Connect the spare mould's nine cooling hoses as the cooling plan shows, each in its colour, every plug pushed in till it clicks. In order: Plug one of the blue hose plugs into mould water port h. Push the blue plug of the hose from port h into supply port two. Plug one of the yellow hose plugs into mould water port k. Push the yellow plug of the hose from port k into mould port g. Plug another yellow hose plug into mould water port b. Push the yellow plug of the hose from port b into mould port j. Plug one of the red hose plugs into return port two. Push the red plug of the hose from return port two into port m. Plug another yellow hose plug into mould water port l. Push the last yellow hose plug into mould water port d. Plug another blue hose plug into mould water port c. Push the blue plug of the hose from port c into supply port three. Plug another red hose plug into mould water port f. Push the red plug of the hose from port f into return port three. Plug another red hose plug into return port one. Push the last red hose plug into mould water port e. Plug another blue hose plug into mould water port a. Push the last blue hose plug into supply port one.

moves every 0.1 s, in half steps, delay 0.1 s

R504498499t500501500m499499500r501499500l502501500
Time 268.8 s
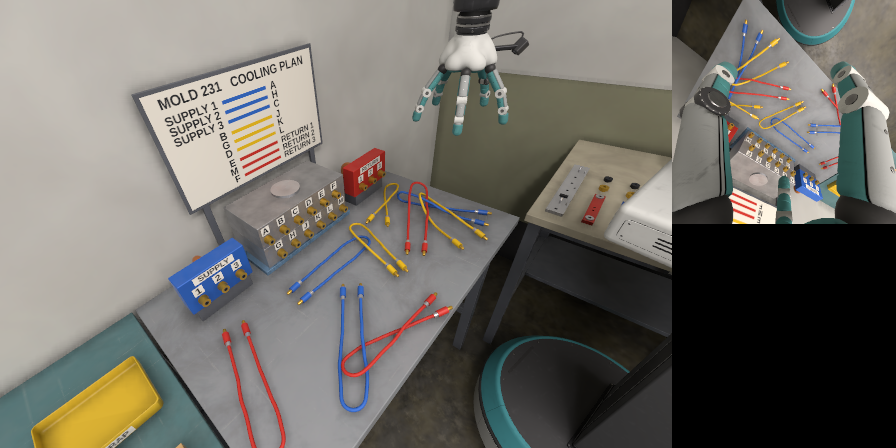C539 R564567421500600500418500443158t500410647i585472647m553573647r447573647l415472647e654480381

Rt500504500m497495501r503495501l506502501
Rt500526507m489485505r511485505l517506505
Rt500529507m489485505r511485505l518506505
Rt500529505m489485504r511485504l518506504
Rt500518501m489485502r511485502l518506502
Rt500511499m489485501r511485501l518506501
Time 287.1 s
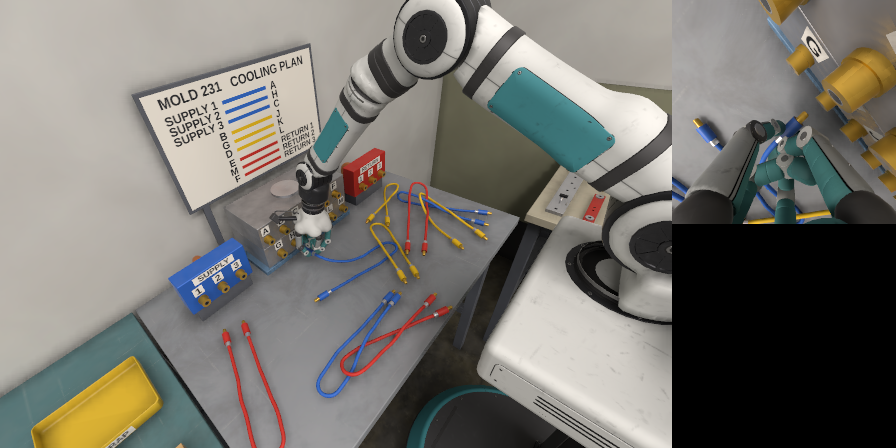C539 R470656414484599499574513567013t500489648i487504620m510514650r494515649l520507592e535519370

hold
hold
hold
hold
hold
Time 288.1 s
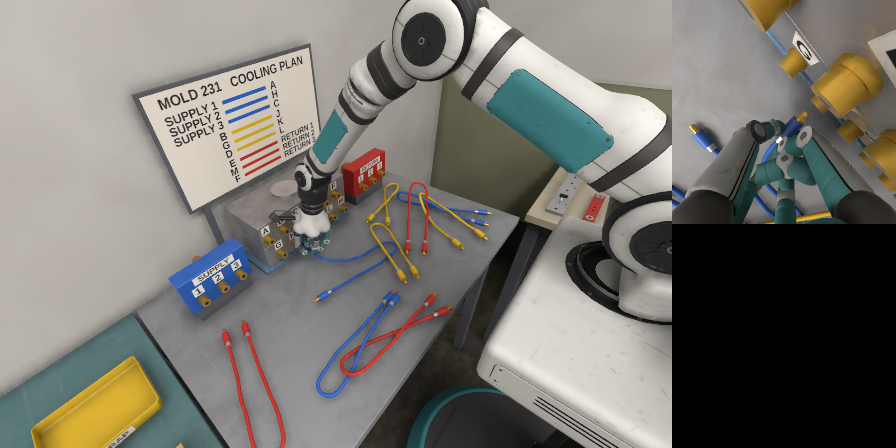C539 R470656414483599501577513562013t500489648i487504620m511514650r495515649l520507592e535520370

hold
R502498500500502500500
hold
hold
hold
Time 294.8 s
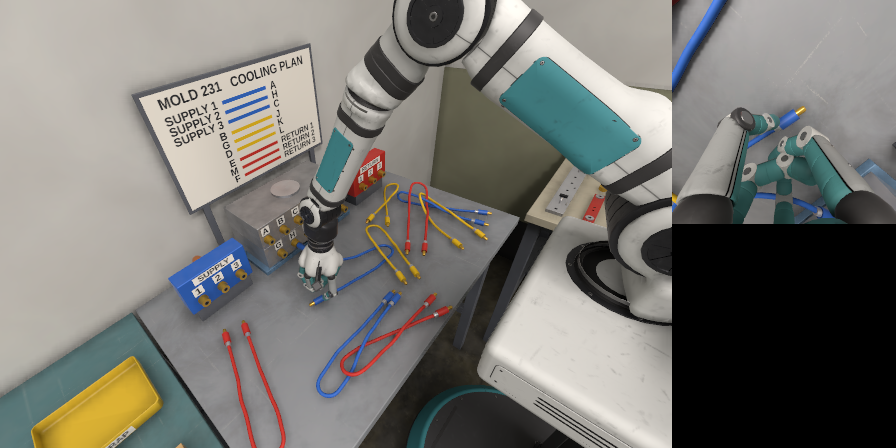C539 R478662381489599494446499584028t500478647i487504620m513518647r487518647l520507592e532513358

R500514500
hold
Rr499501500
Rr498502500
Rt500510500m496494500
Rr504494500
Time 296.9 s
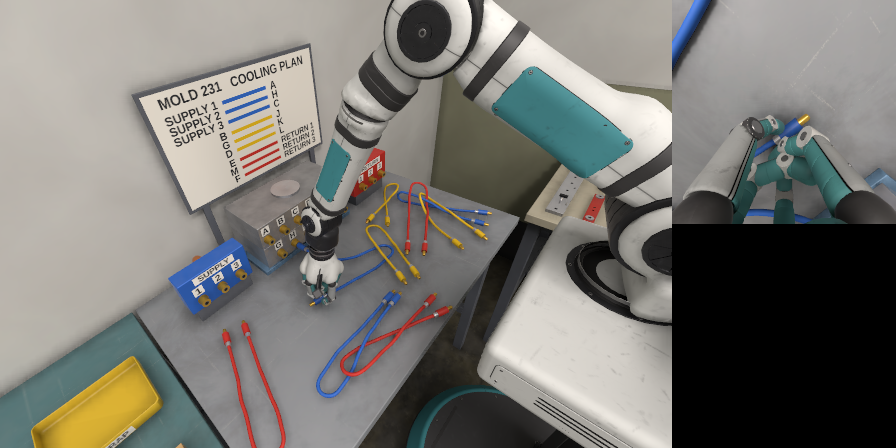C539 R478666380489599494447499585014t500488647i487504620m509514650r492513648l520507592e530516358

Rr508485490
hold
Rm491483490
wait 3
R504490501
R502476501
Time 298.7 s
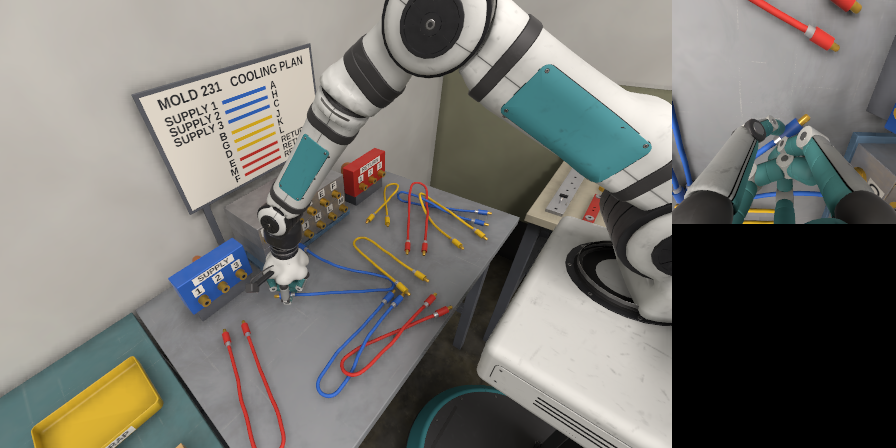C539 R458653373488599502508499600014t500488647i487504620m509514650r492513647l520507592e528512348

R457498484500556500500
R454496482498556500500
R452492481498556500500
R448486480500554500500
R436480483500544500500
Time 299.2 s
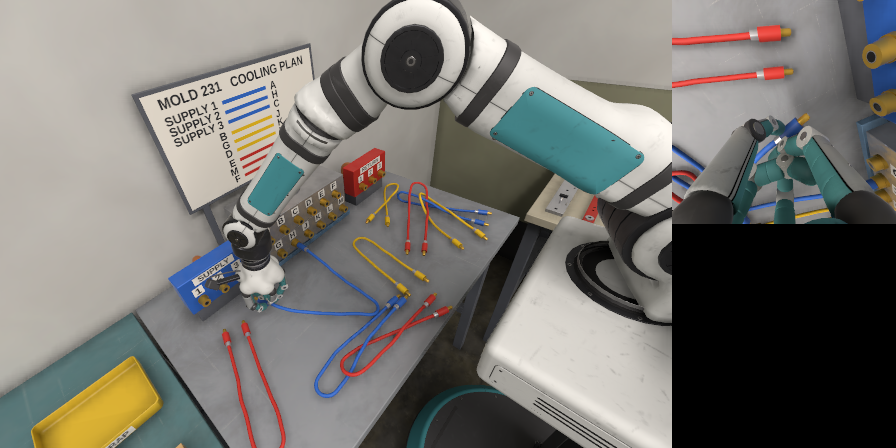C539 R445652369492599506557500582014t500488647i487504620m510514650r493514647l520507592e522519344

R429480489500532502500
R440486507500518502500
R456496521
R478498518
hold
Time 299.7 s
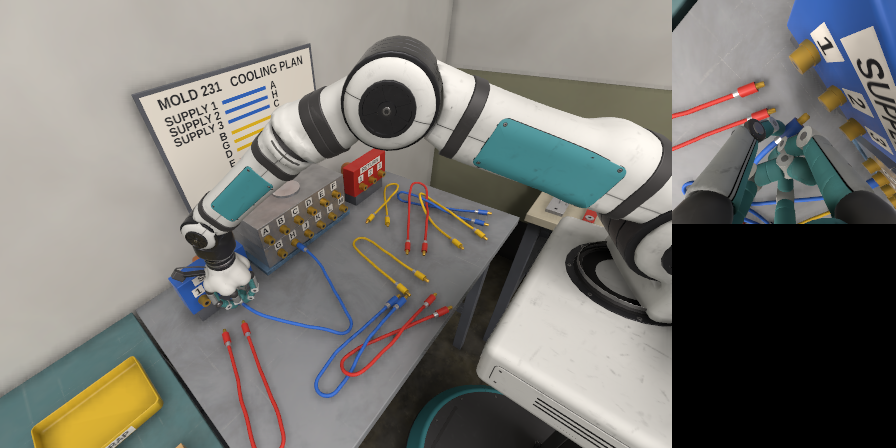C539 R430650369493599508573500569014t500489647i487504620m510514650r493514647l520507592e516529342

hold
R504498499
hold
R502498501
hold
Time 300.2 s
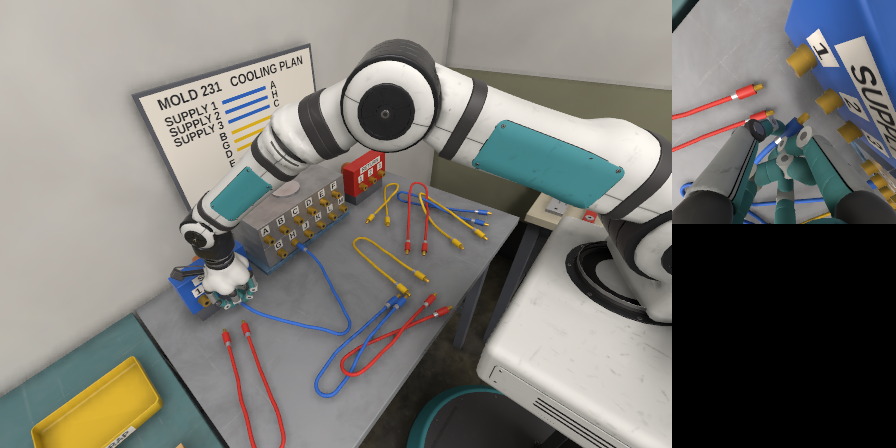C539 R429650370492599508572500569014t500488647i487504620m510514650r493514647l520507592e515530343

hold
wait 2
R498496500505506505500
R496496501508512508500
R498496500506508507500
hold
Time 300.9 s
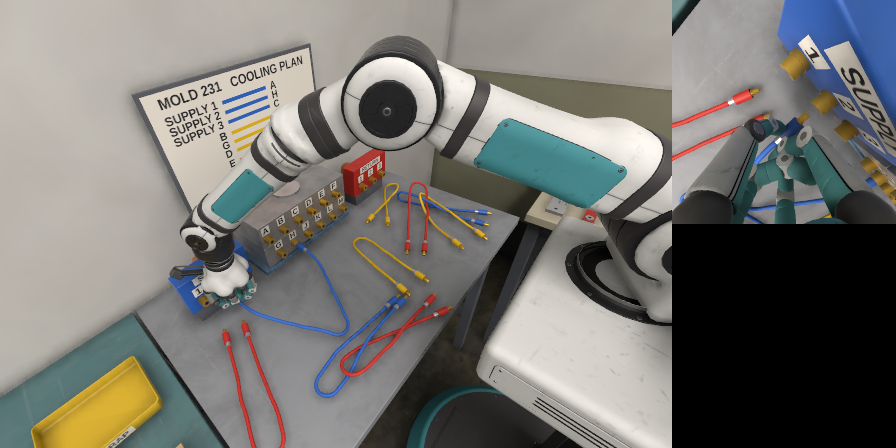C539 R428650370490599512576500565014t500488647i487504620m510514650r494514647l520507592e516529342

hold
hold
hold
hold
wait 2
R500496506498506499500
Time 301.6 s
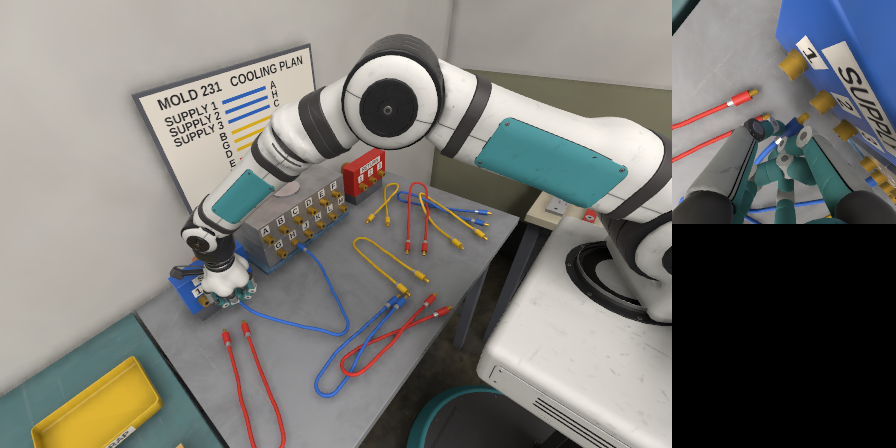C539 R428650370489599513576500565014t500488647i487504620m510514650r494514647l520507592e516528342

R494496510495512497500
R492498510
R492498510
R492496508
R496498507
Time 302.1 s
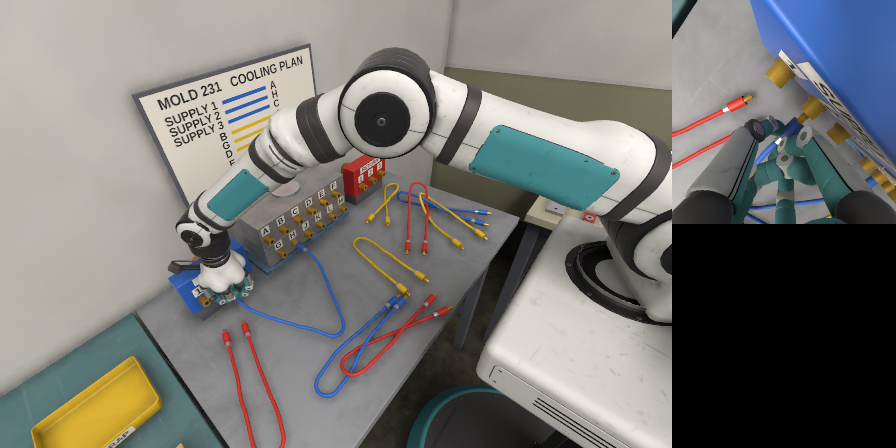C539 R425649373491599511579500561014t500488647i487504620m510514650r494514647l520507592e515532343

R497496505
hold
hold
R496496507
R491494513
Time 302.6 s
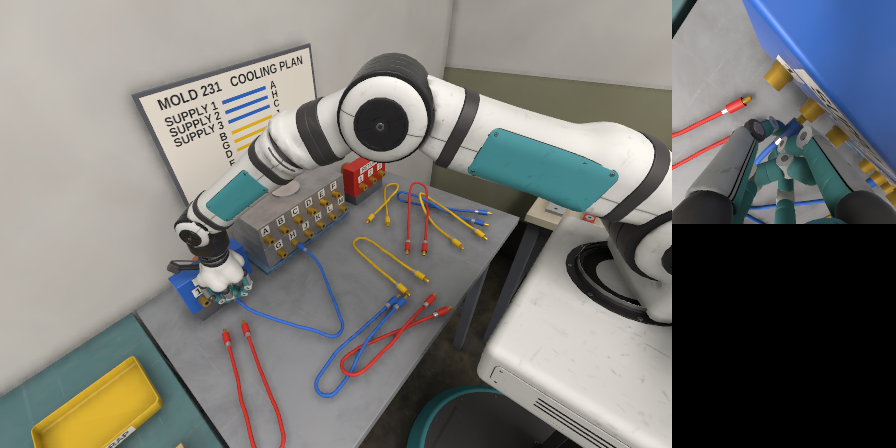C539 R425650373491599511579500561014t500489647i487504620m510514650r493514647l520507592e514533343

R489492515
R490494517
R486492520
R485492522
hold
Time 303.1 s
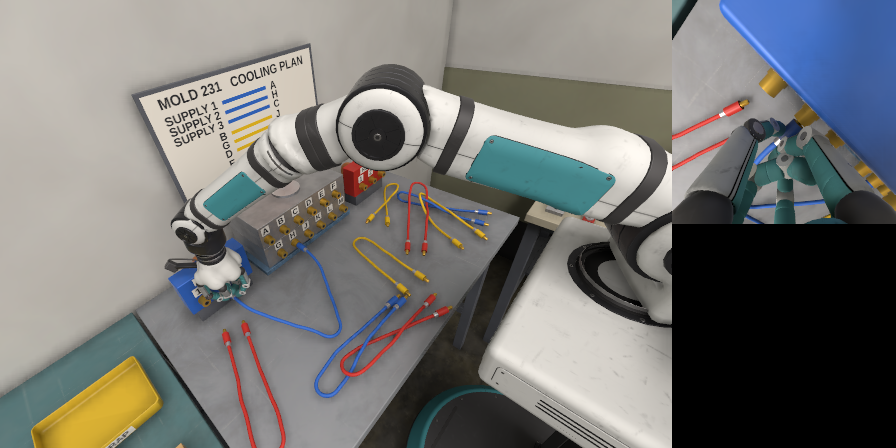C539 R423649375492599511579500561014t500489646i487504620m509515650r492515648l520507592e513536344

R492492516
hold
hold
R500494506
R506494499
R509496496
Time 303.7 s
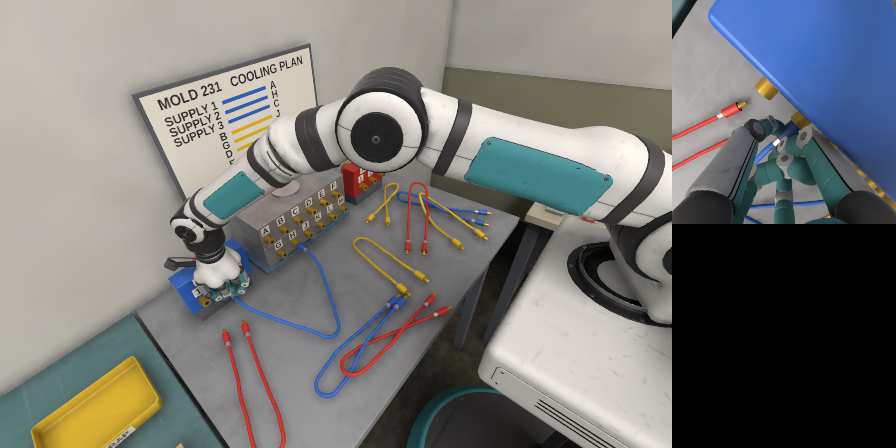C539 R423649375492599510579500561014t500488647i487504620m507514649r491514648l520507592e513537345

R511496493
hold
hold
Rt500505495m502502500r498501499
Rt500486502m505506500r494505500
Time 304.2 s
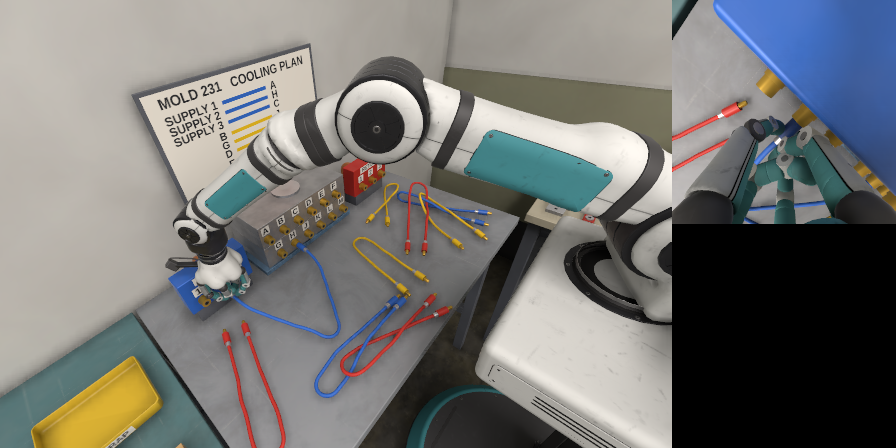C539 R423649375491599511579501561014t500488647i487504620m509514650r493514647l520507592e514534344

Rm505506500r492504500
Rt500487502m505506500r491503500
Rt500491500m501501498r495502500
Rt500500498m499499498r500501500
Rt500506496m498498498r502500500
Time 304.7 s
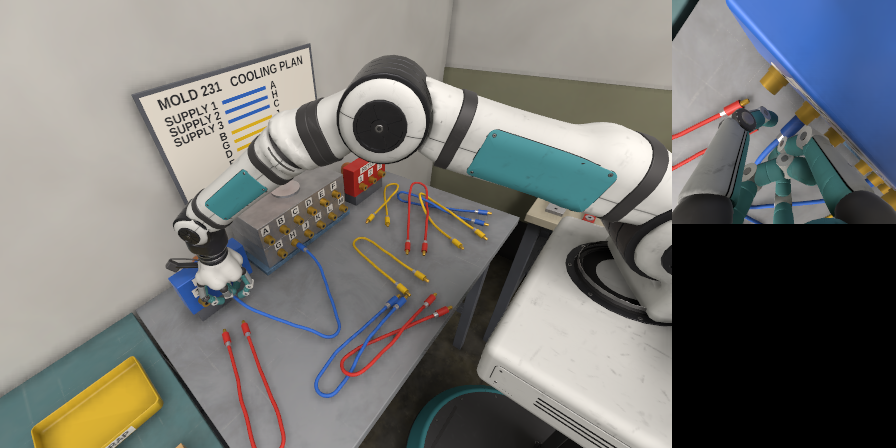C539 R424649374491599511579500561035t500473648i487504620m515520649r484519647l520507592e514534344

Rt500509496
Rt500505498m499499499
Rt500501500r501499500
Rt500499502m500500499
Rt500498502
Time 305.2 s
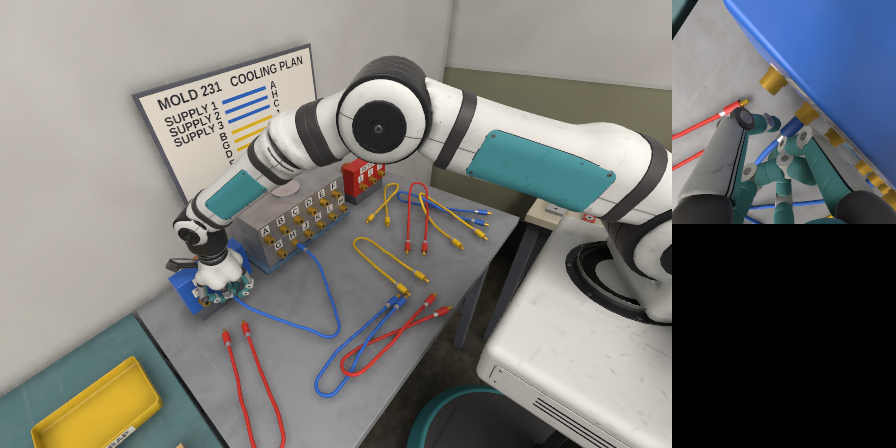C539 R424649374491599511579500561028t500479645i487504620m513518647r486518647l520507592e514534344

R506494499
R516472490
R531452484500496500500
R564464492500472500500
R592492506500446498500
R598506515500434498500
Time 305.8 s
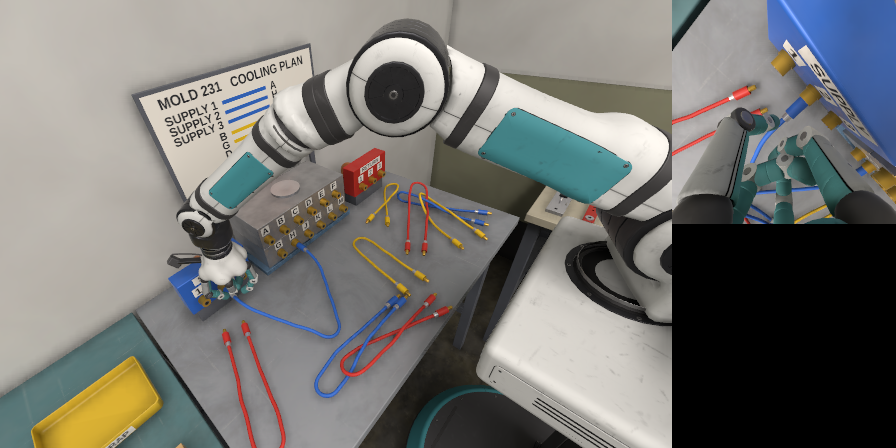C539 R431643372490599511573500568028t500478646i487504620m513518646r487518647l520507592e519523343

R590508513500430500500
R583506510500428500500
R577504510500426498500
R573504511500426498500
R569506512500428500500
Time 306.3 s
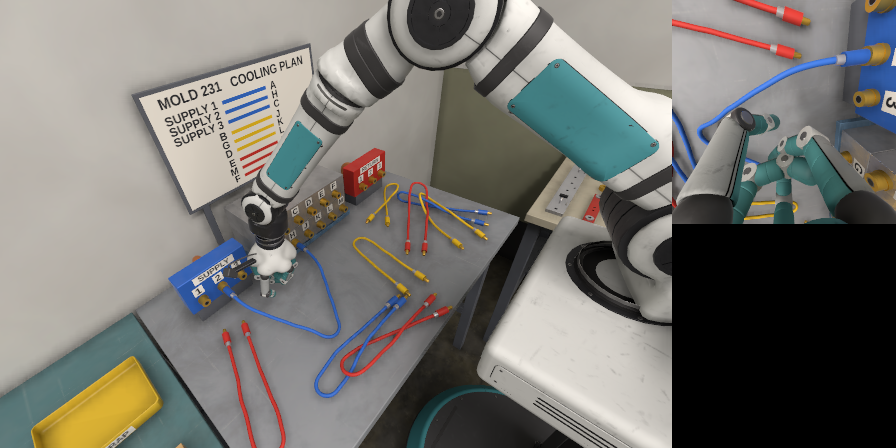C539 R454645375486599503516500599029t500478646i487504620m513518646r487518647l520507592e530510347

R565506511500428500500
R565504511500426500500
R566504510500426500500
R566504510500424500500
R568504510502420500500
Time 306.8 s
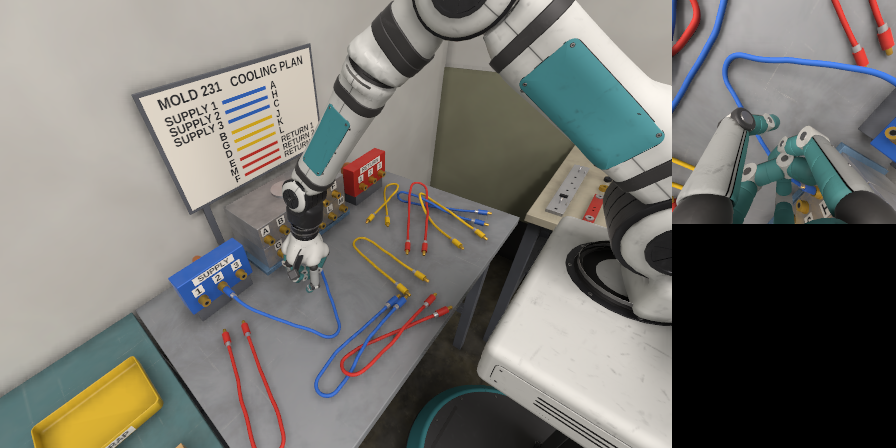C539 R472647378487599493449499586029t500478646i487504620m513518646r487518647l520507592e537505352

R573506511502418500500
R575506510500416498500
R577504510500414498500
R577506512500414500500
R583508512500416500500
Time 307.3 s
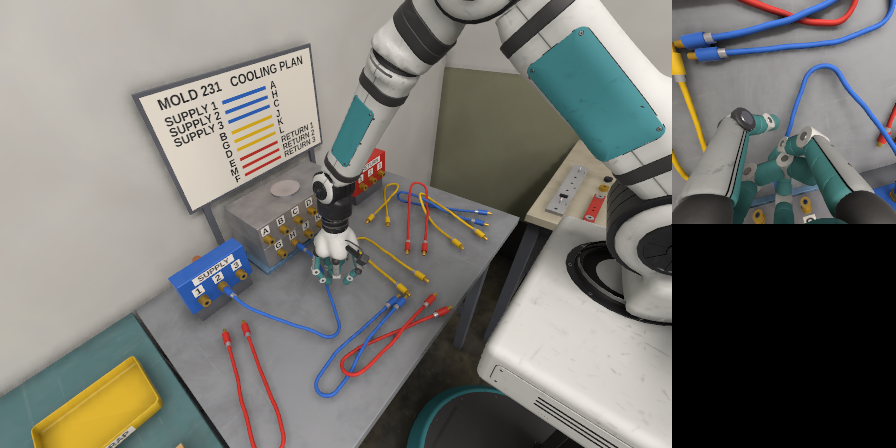C539 R492649380496599486403499525029t500478646i487504620m513518646r487518647l520507592e542502357

R587508511502418500500
R594506512502422500500
R598506513500426500500
R590508513500444498500
R573506511501470498500
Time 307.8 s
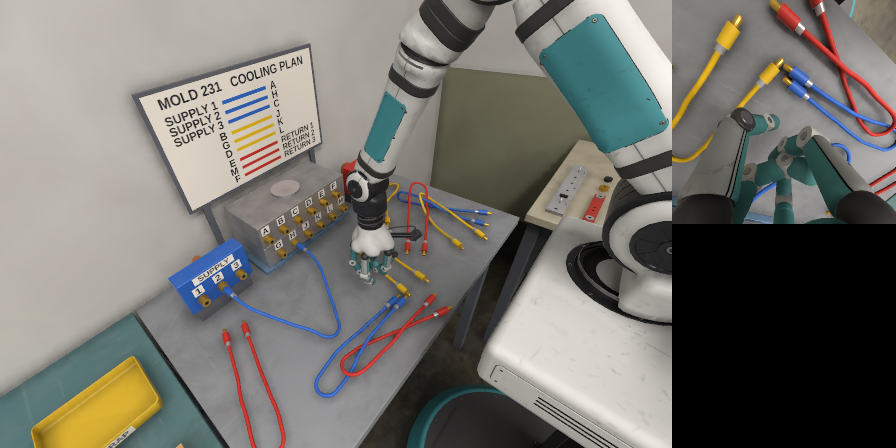C539 R516651384505599487412498452029t500478646i487504619m513518646r487518647l520507592e549499360

R547504507502488500500
R521500501500496500500
hold
hold
hold
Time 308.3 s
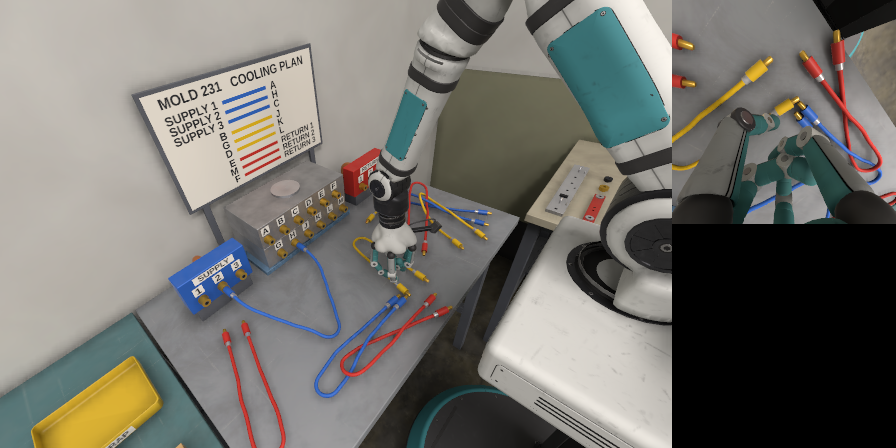C539 R527652385508599488420499440029t500478646i487504619m513518646r487518647l520507592e553498362

hold
hold
R502500500
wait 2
R502502501
R506520507500504500500
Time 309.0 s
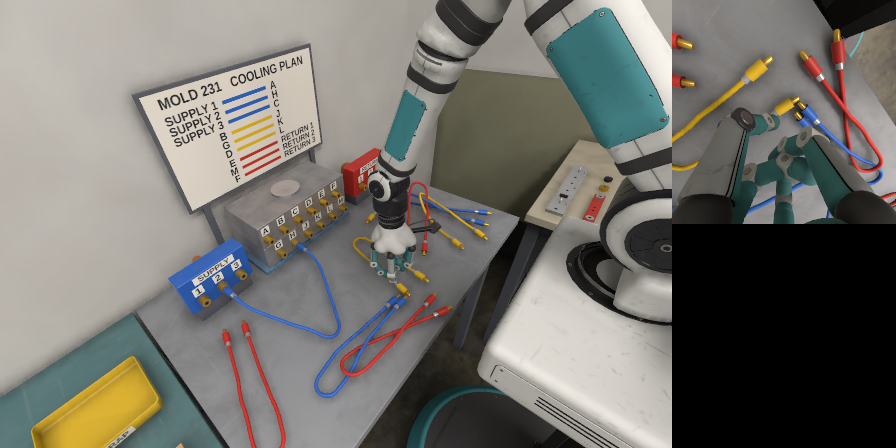C539 R527652385508599488420499440029t500478646i487504619m513518646r487518647l520507592e553498362

R511538510500506500500
R512548507500508500500
R511548503500508500500
R511538495
R510526489
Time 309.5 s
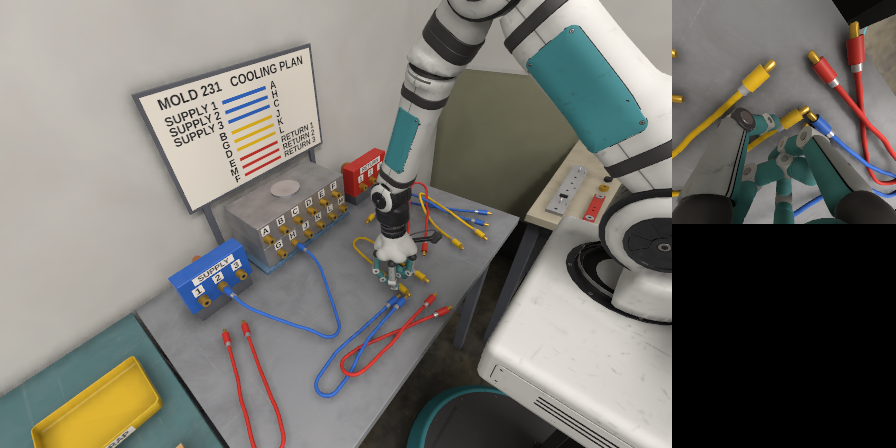C539 R529663387508599487417499444029t500478646i487504619m513518646r487518647l520507592e549505369

R508512492
hold
Rr499502501
hold
Rt500509500m496494500
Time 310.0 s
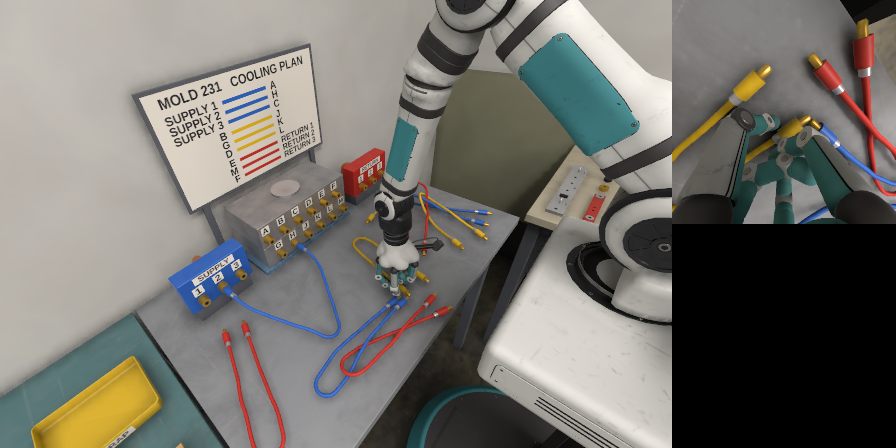C539 R530666386507599488417499445028t500478646i487504619m513518646r487517646l520507592e548507370

Rt500510500r505494500
Rm496494500
Rt500504500m496494500
Rt500506498m496494499
Rt500508497m496493499r502497499
